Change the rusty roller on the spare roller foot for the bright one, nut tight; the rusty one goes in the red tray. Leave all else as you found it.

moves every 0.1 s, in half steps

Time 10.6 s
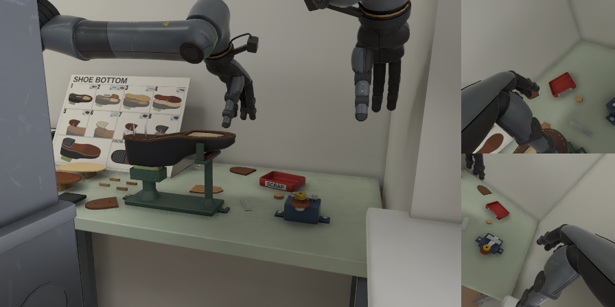C515 R552521405500600501542499591096t517487622i529606624m506607625r482607621e529440300 L503536463500600500459500409096t517513622i529394623m506393625r482393621e403489451

hold
L495490506
L486474516
L472466531500494500500
L457468548500486500500
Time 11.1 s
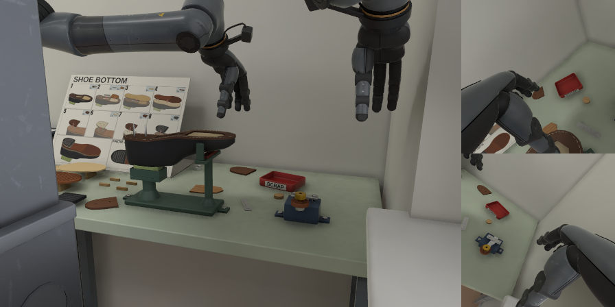C515 R553521405500600501542499591096t517487622i529606624m506607625r482607621e529440300 L499530467500600500462500408096t517513622i529394623m506393625r482393621e400488453

L445470560500476500500
L440474567500468500500e467494509
L437476572500466500500e469492510
L437476574500468500500e468492507
L447482561499474502500e473492505
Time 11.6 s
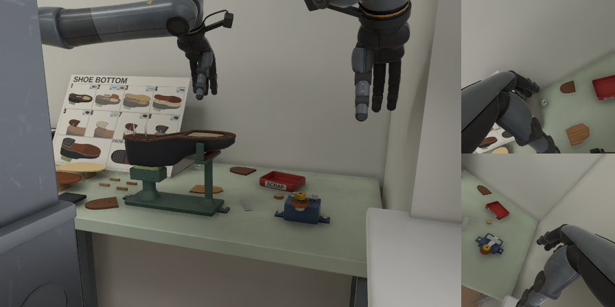C515 R553521405500600501542499591096t517487622i529606624m506607625r482607621e529440300 L483523486501600500489500401096t517513622i529394623m506393625r482393621e390486455

L462488544499482502500
L477492525502490501500
hold
L499500502
hold
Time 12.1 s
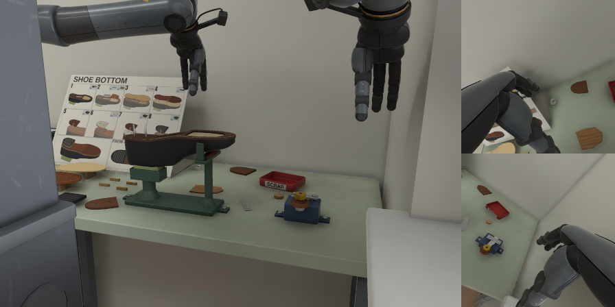C515 R553521405500600501542499591096t517487622i529606624m506607625r482607621e529440300 L479522491500600500495500400096t517513622i529394623m506393625r482393621e388486455

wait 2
Rr501490501
Rr504458495
Rr505437468
Rr504448448
Rr501476454
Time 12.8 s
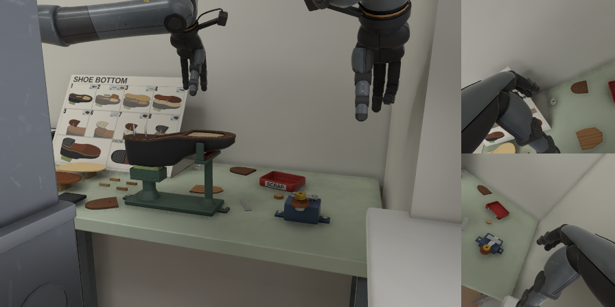C515 R553521405500600501542499591096t517487622i529606624m506607625r487544592e529440300 L479522491500600500495500400096t517513622i529394623m506393625r482393621e388486455

Rr500496476
Rr500500492
hold
Lm500502500
Lm500519499r501511502
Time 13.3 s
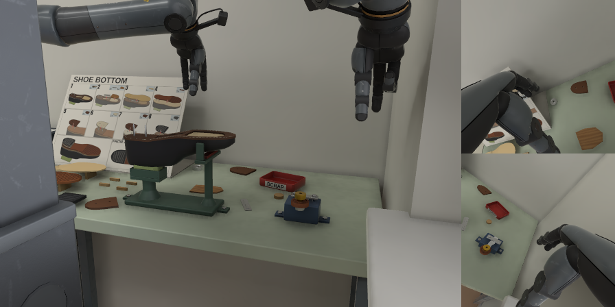C515 R553521405500600501542499591096t517487622i529606624m506607625r487540567e529440300 L479522491500600500495500400096t517513622i529394623m506395625r482393621e388486455

Lm500544486r504542495
Li500501500m500555464r505563468
Lm500542457r504552450
Lm500519469r501525456
hold
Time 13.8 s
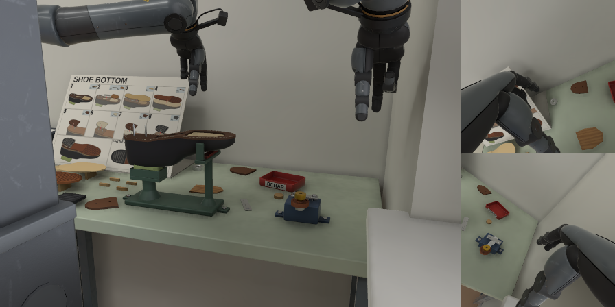C515 R553521405500600501542499591096t517487622i529606624m506607625r487540567e529440300 L479522491500600500495500400071t517513622i529395624m506456581r487461574e388486455

Lm500502493r500501493
Rt500501500 Li500501501m500500495r500499495
R492502503t500506502i499494501m500494500 Lt500494502i499511502
R479508508500502500500t500511502i499489501m500488500 Lt500489502i498517500
R460516514t500514502i499489501m500488500 Lt500488502i499514499
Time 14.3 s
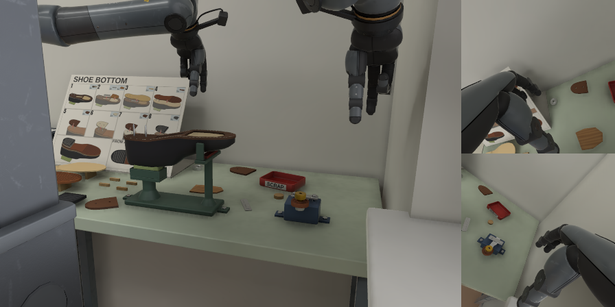C515 R551522406500600501542499591091t517493624i528599625m506601625r487540567e529442300 L479522491500600500495500400060t517508623i528406625m506456575r487460567e388486455

R444524520500504500500t500511500i499488500m500488500 Lt500489499i499510492
R438526524t500509499i499488500m500488500 Lt500490494i499510486
R438524524500504500500t500508499i499489500m500488500 Lt500490490i499510486
R449520518t500511500i499489500m500488500 Lt500488485i500503493
R465514512t500513500i499488500m500488500 Lt500492491i500499500
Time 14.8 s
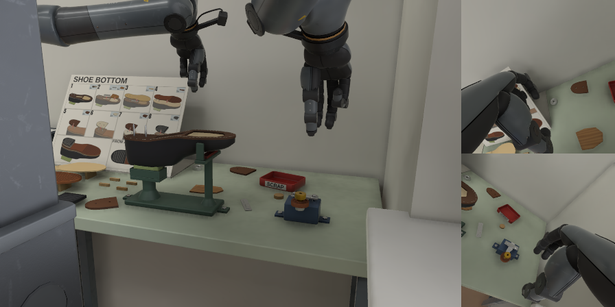C515 R535528411500600501545499589052t517511624i527580625m506580625r487540567e520458302 L479522491500600500495500400031t517487612i527422610m506456575r487460567e388486455

R481508507t500512500i499494500m500493500 Lt500492500i499508497m500500498r500500498
R494504504t500508500i499495500m500495500 Lt500501499i500502498m500501500r500500499
Rt500502500i500497500m500497500 Lt500497499i500503500m500501500
Rt500498500i500499500m500499500 Lt501487493i499509497m500500498r500500498
Rt500506499i500495499m500496499r500500499 Lt500500497i500498500m500499500r500500501
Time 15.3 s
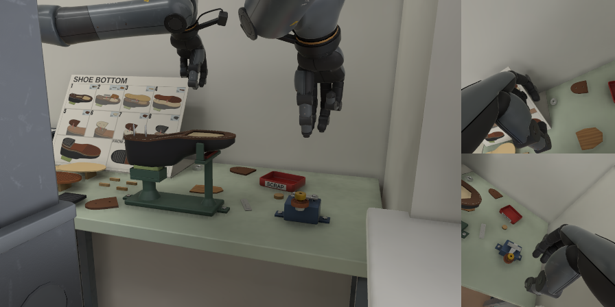C515 R533529412500600501545499589037t517519624i526573625m506573625r487540567e519460303 L479522491500600500495500400017t518477608i526430608m506456573r487460565e388486455

Rt500503500i500498500m500498500 Lm500500501 B500500496
Rt500510499i500495499m500495499r500500498 B500500485
Rt500499500i500502500m500501500r500500501 B500500469
R501500498500502500500r500500501 L503498499 B500500454
R502500496 L504498497 B500500443
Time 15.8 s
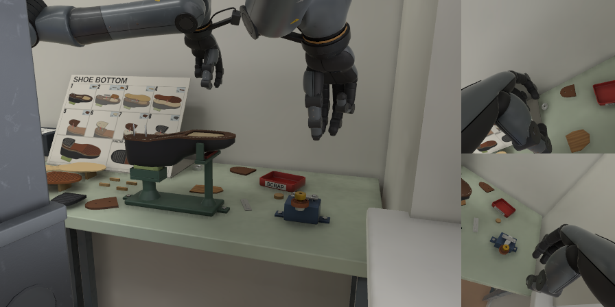C515 R537529403500600500555500584032t517523623i526571624m506572624r487540567e513460297 L490522486500600500485500401027t517484608i527423609m506457575r487460567e395486459

L504500497 B500500435
B500500429
B500500426
B500500427
B500500431
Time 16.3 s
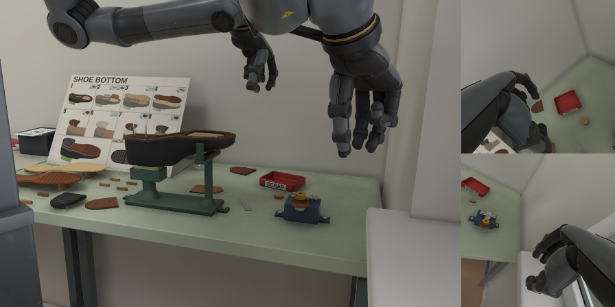C515 R541529376500600501575499567033t517522623i526572624m506572624r487540567e491460280 L519522469500600500460500408027t517484608i527423609m506457575r487460567e419486468

B500500438
B500500449
B500500462
B500500476
L498500504
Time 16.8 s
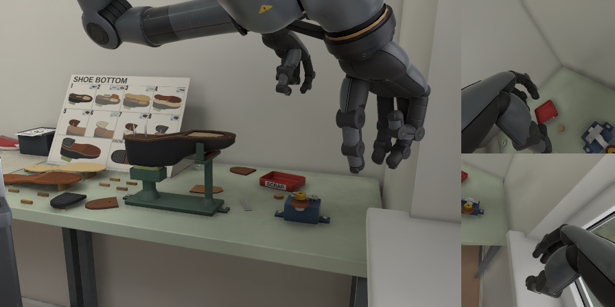C515 R540529360500600501584499554033t517522623i526572624m506572624r487540567e474460273 L532522455500600500446500416027t517484608i527423609m506457575r487460567e436486470

hold
hold
R499500502
hold
L498498499
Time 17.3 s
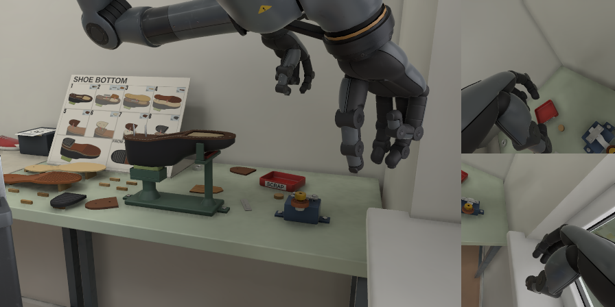C515 R540529361500600501584499555033t517522623i526572624m506572624r487540567e474460273 L532522456500600500446500416027t517484608i527423609m506457575r487460567e435486470

hold
hold
hold
R498506519 L498506519500506500500
R496512542500502500500 L497514539500514500500
R495520568500504500500 L496520560500522500500
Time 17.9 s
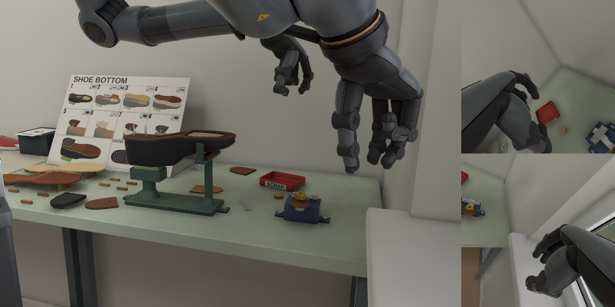C515 R540530365500600501584499554033t517522623i526572624m506572624r487540567e475465276 L532523460500600501442501418027t517484608i527423609m506457575r487460567e433484473

R492524587500506500500 L495524571500526500500
R492528598500506500500 L495522562498522499500
R491528600500504500500 L497514540498516499500
R489528599500504500500e522570585 L500506520
R490528597500506500500e521560587
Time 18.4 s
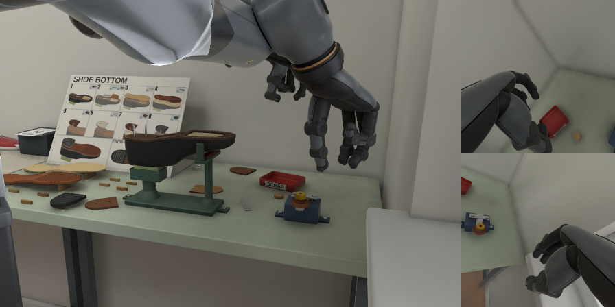C515 R538538390500600500587500550033t517522623i526572624m506572624r487540567e479486296 L531528473500600500429500429027t517484608i527423609m506457575r487460567e425480479

R492528598500506500500
R492528598500506500500
R491530600500506500500
R490532597500506500500e519528586 L497500501
R491534591502506501500e542518575
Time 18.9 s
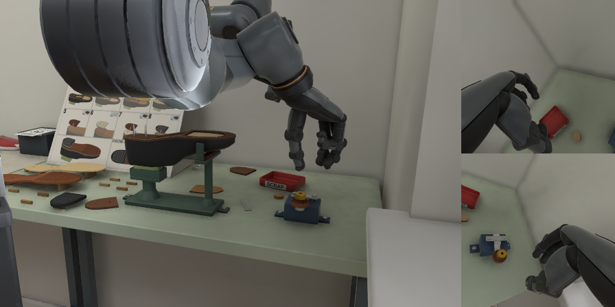C515 R535546417500600499590500544033t517522623i526572624m506572624r487540567e483498321 L531528473500600500429500429027t517484608i527423609m506457575r487460567e425480479

R493534581e556510564
R498530556501502498500e552504544
R499526530e530502525
R499516511
R498504504
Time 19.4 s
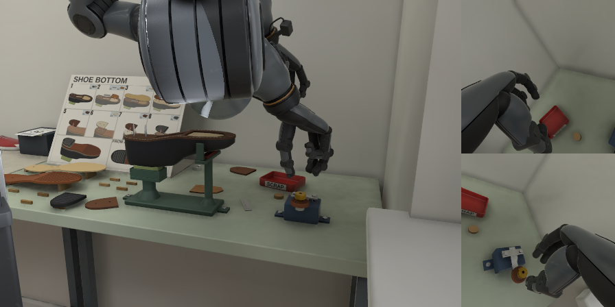C515 R534554431501600499591500542033t517522623i526572624m506572624r487540567e493499332 L531528473500600500430500429027t517484608i527423609m506457575r487460567e425480479

hold
hold
R500518500501500503500t500501500i500499500m500498500e514498498
R502538501t500505500i500498500r500500499e520498500
R502546501t500501500i500499500r500501500e521498503
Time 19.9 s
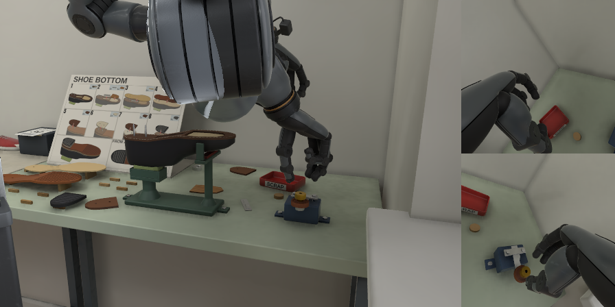C515 R534558431500600500591500542031t517523623i526571624m506571624r487540567e496499332 L531528473500600500430500429027t517484608i527423609m506457575r487460567e425480479

R500542500t500506500i500498500m500498500r500500499e515498505
R500536500t500498500i500500501m500500501r500500501e508500506
R500530500m500501500
R500518500m500501500
Ri500500499
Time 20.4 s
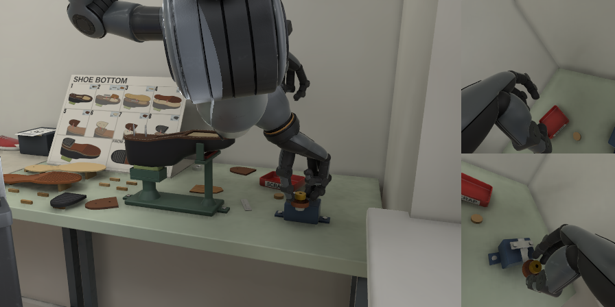C515 R534566431499600500591501542030t517524623i526571625m506570625r487540567e498499333 L531528473500600500430500429027t517484608i527423609m506457575r487460567e425480479

hold
Rt500502500i500495499m500498500
Rt500504500m500495500
hold
Rt500504500i500497500m500495500
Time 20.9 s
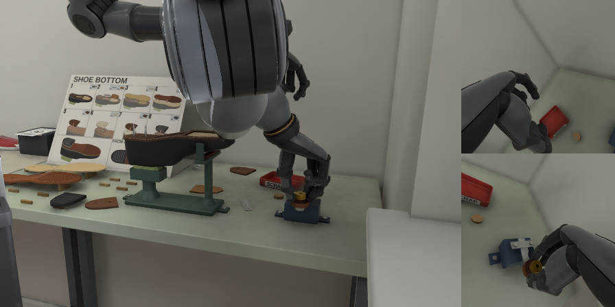C515 R534567431499600500591500542024t517526623i525566624m506567624r487540567e498499333 L531528473500600500430500429027t517484608i527423609m506457575r487460567e425480479

Rt500503500i500497500m500495500
Rt500503500i500497500m500495500
Rt500503501i500497501m500501500
Rt500503500i500501500m500501499
Rt500507498i500497499m500494498r500500499
Rt502521492i499490496m500487495r500500497
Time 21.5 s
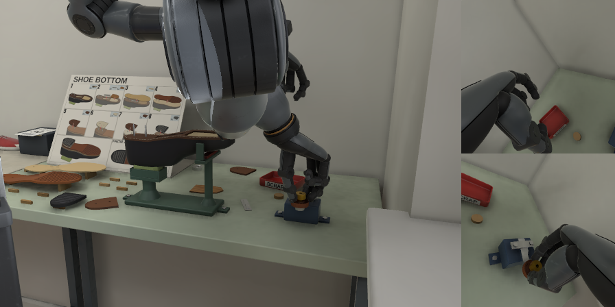C515 R534567431500600500591500542017t517531623i525564624m506565625r487540567e498499333 L531528473500600500430500429027t517484608i527423609m506457575r487460567e425480479

Rt503526490i499486495m500484494
Rt504529488i499485495m500482492r500500497
Rm500485493r500500497
Rt504528488i499484494m500490495r500500497
Rr500500497
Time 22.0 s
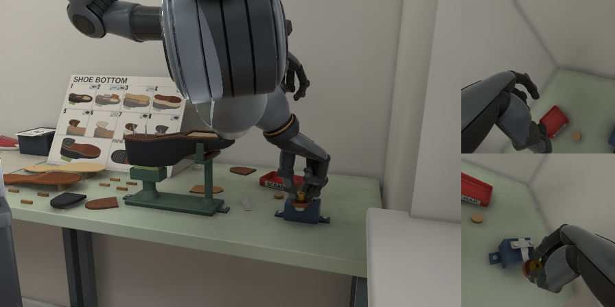C515 R534567431499600500591500542011t517533623i525563624m506558623r487540562e498499333 L531528473500600500430500429027t517484608i527423609m506457575r487460567e425480479

Rr500500497
R500500500500496500500
R500500500500482500500r500501497
R500500500500468500500
R500500500500464500500t504530486i499482493m500489495
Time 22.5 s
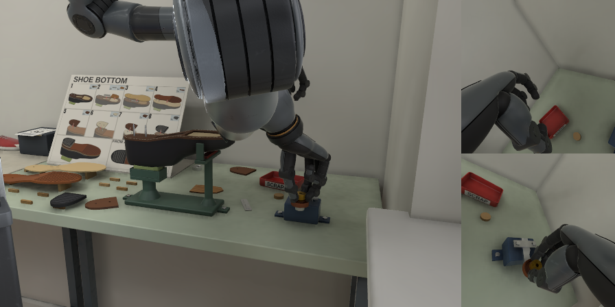C515 R534567431500600500585500553011t518533623i525563624m506558623r487541558e500498330 L531528473500600500429500429027t517484608i527423609m506457575r487460567e425480479

R502500501500462500500t504534483i498480492m500487494r500501499
R501500503500462500500t504538479i498477490m500486492
R499500502499462502500i498476490m500487493r500501499
R498500504499462502500t505541478i498472489m500489495r500501499e549482485
R497500505500462500500t505540478i498471488m500492497
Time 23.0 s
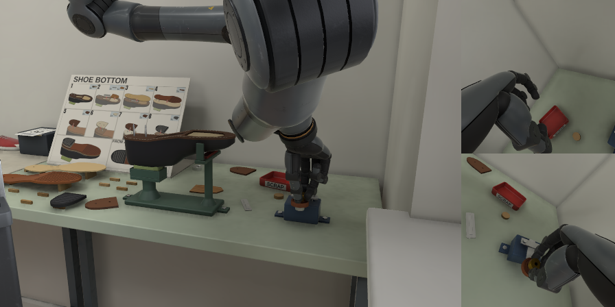C515 R535566430500600500559500581006t518535622i525565625m506550620r486543556e510495325 L531528473500600500429500429027t517484608i527423609m506457575r487460567e425480479

R497500505501462503500i497470487m500494498
R497502505499460502500
R497502505499460502500
R497502505499464502500t503528488i498479493m500497499
R496502503499474502500t501507498i500495499m500499499
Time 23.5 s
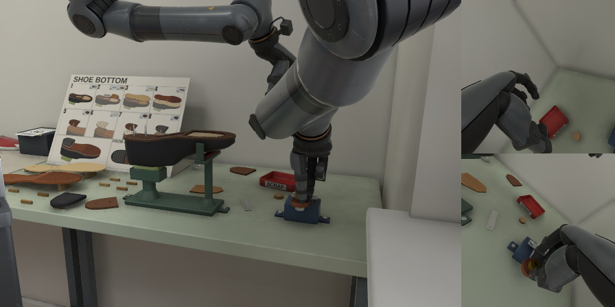C515 R535566431500600501529499596006t516535622i525565625m506550621r486543556e523488323 L531528473500600500429500429027t517484608i527423609m506457575r487460567e425480479

R496502503499484502500t502499500i500501500m500501500
R495502502499488502500t502499500i500502500
R496502500500488500500t501499500i500503500m500502500
R496502500500488500500t501499499i500503500m500503500
R502500505499490502500t500495500i500505500m500511502r500499503
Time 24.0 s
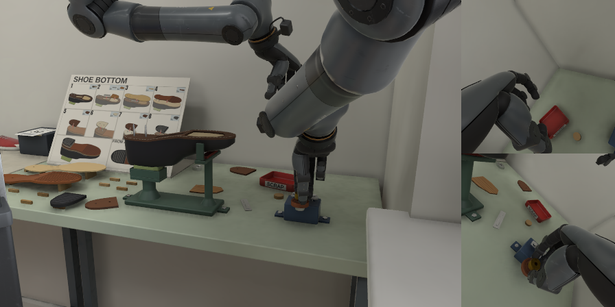C515 R535567431500600501517500598012t518531622i525568625m506552620r486543556e529485324 L531528473500600500430500429027t517484608i527423609m506457575r487460567e425480479

R517500519499494502500t499495500i500502499m500516503r500499505
R535500521t499496501i500499500m500517504r500499505
R537500495i500497500m500507503r500499505
R526500468i500497500m500501501r500499505
R495500458t500501500r500499505
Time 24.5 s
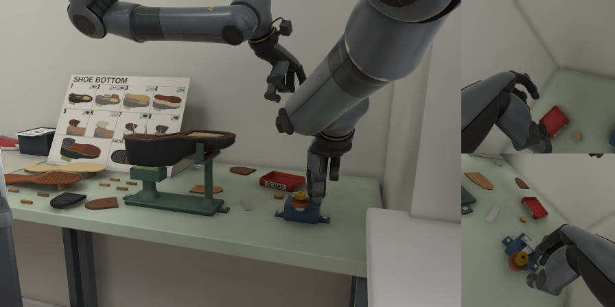C515 R542566430499600500516500599025t517526623i525568625m506567625r487541564e534482325 L531528473500600500430500429027t517484608i527423609m506457575r487460567e425480479

R462498467e484502468
R437500488
R421502509i499494499
R421504527i499488498
R448502535i499488498
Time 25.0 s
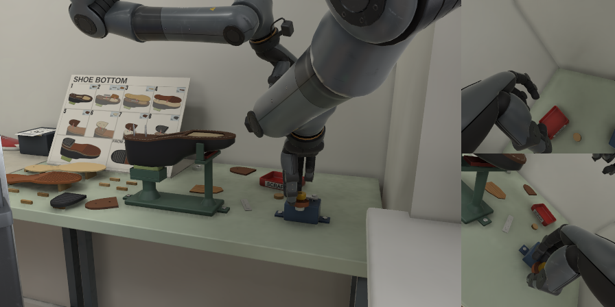C515 R528566431499600500516500599024t517527623i525566625m506569625r487540567e527486322 L531528473500600500430500429027t517484608i527423609m506457575r487460567e425479479

R495502533i500497499m500493498
R537500529i500501500m500498500
R565500513
R572502492
R569500471
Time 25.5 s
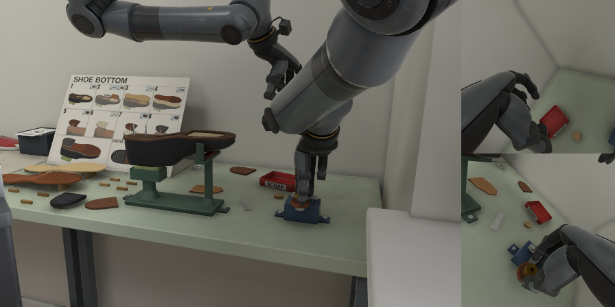C515 R539566434500600500516500599027t519522624i525566624m506566624r487540567e532484328 L530528473500600500430500429027t517484608i527423609m506457575r487460567e425479479

R543498465t493509499
R496502461t498503500
R462500469t500501500
R434498489
R418500510e468524498
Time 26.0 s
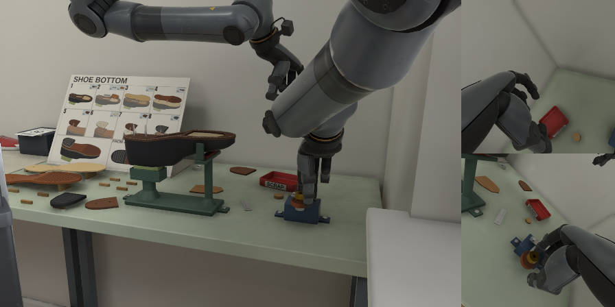C515 R534566428500600501516499599028t517527623i526577626m506567625r487540567e530483321 L531528473500600500429500429027t517484608i527423609m506457575r487460567e425479479

R429504524i499487498e476522518
R449504533i499489498m500496499
R497500534i500497500m500493498
R537498529i500501500m500498499
R565500513i500502501m500499500
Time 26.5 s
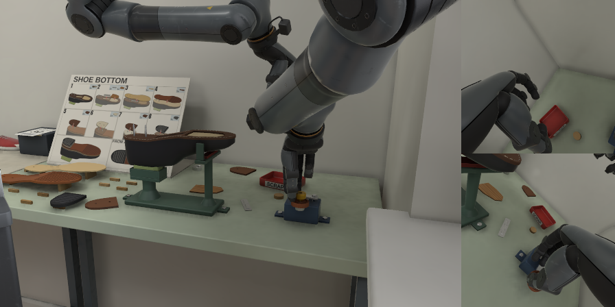C515 R530566435500600500516500599021t517527623i525565624m506565624r487540567e528486328 L530527473500600500430500429027t517484608i527423609m506457575r487460567e425479479

R570502491m500501500
R569500471
R546498464t493509499
R496502461
R462500469t500501500
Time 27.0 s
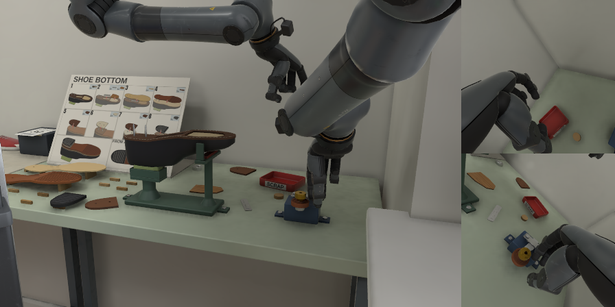C515 R540567428499600500516500599023t516528624i525567625m506566624r487540567e533481323 L531528473500600500429500429027t517484608i527423609m506457575r487460567e425479479

R434498489
R419500508
R429502524i499487498
R449504533i499489497m500495499
R499500535i500497499m500493499
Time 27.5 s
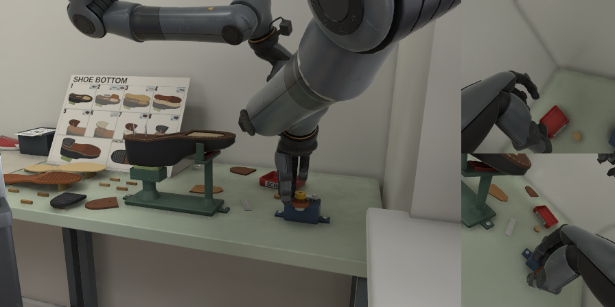C515 R527566433499600500516500599021t517527624i525564624m506567624r487540567e525487324 L530528473500600500430500429027t517484608i527423609m506457575r487460567e425479479

R539498529i500501500m500498500
R565500513e540478519
R570502491m500501500
R567500474t494503499
R549498472t493509498
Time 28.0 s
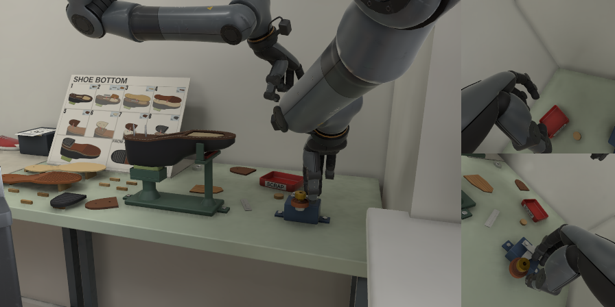C515 R541566432499600500516500599024t517526624i525566624m506567624r487540567e533483327 L530528473500600500430500429027t517484608i527423609m506457575r487460567e425480479

R518502475t498503499
R505500489t500501500
hold
hold
hold
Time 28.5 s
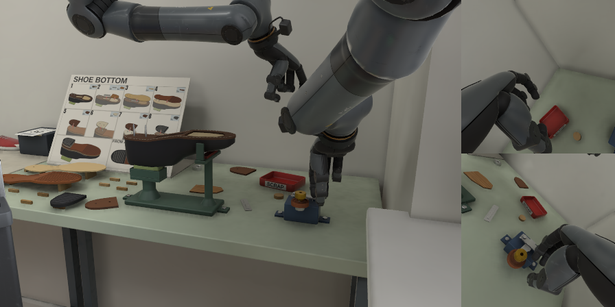C515 R543566430499600500516500599022t517527623i525566624m506567624r487540567e534481325 L530528473500600500430500429027t517484608i527423609m506457575r487460567e425480479

hold
R479500488
R455498479
R435498487
R425500505
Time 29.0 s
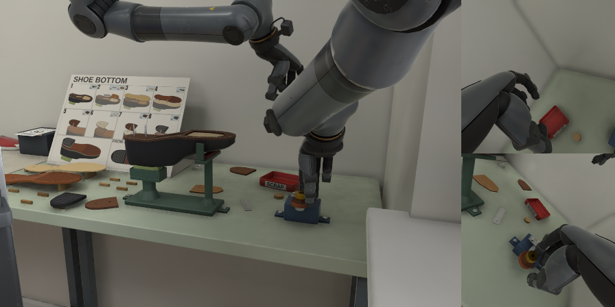C515 R534566428500600501516499599028t517527623i526576626m506568625r487540567e530483321 L531528473500600500429500429027t517484608i527423609m506457575r487460567e425480479

R421504523i499491499
R445504532i499491499m500494499
R494500537i500498500m500493499
R532498535m500498500
R563500516i500502500
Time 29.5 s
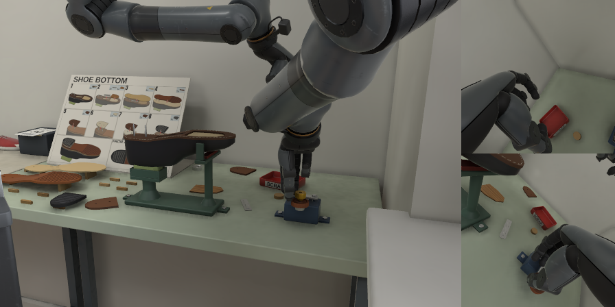C515 R529566436500600500516500599021t517527624i525565625m506566625r487540567e527487328 L530527473500600500430500429027t517484608i527423609m506457575r487460567e425480479

R573500495m500501500
R568500472e535470486
R560500457t491503499
R516500461t491508498 L507502499
R472504465t498502500
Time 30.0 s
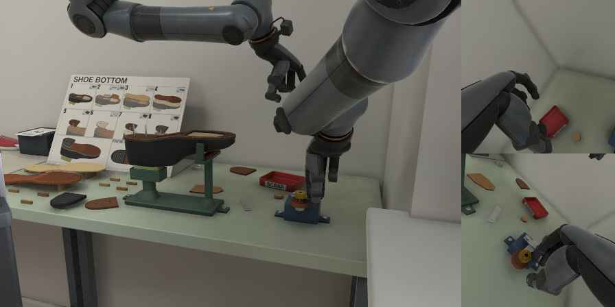C515 R540566428499600500516500599023t516527623i525567625m506566625r487540567e533482323 L531528473500600500429500429027t517484608i527423609m506457575r487460567e425480479

R441500485
R424498506
R415500526t501500500i499493499 L493498501
R444502534i499491499
R492500536i500497500m500494499
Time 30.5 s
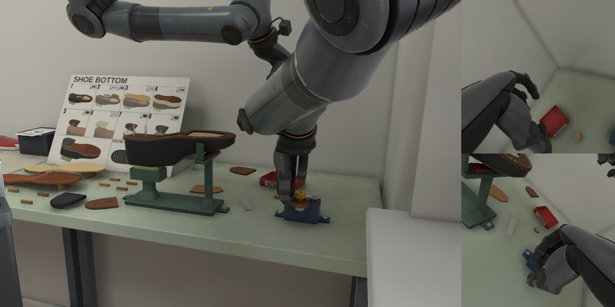C515 R526566432500600500516500599023t517527624i525566625m506568625r487540567e525487324 L530528473500600500429500429027t517484608i527423609m506457575r487460567e425480479

R533498533i500499500
R564502515i500501500m500499500 L504502500
R571502496m500501500 L504500500
R568500472i500501500m500501500
R561500456t491503500
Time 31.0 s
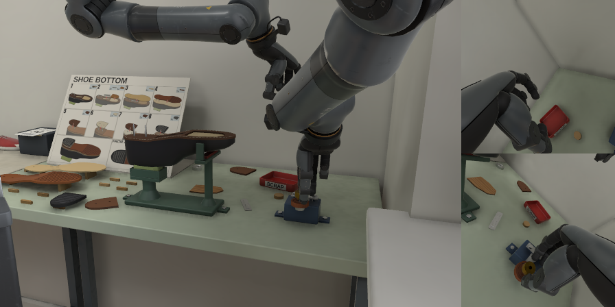C515 R539566433500600500516500599027t520523624i525566625m506567625r487540567e531484327 L530527473501600500430500429027t517484608i527423609m506457575r487460567e425480479

R518500462t491509499
R473502468t498503500
R441500485e475512477 L497500501
R423498504t501499500
R415500526 L493498501
